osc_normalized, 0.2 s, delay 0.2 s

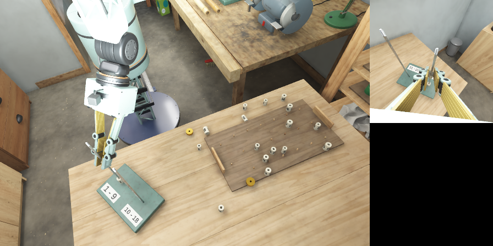R 690 -144 197, 45 -50 -74, -74 -67 0, 16. Camera 1100 46 805, -57 12 -81, 36 93 -12

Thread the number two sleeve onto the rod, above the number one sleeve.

[-0.003, -0.001, -0.189, 0.000, 0.000, 0.000, 1.00]
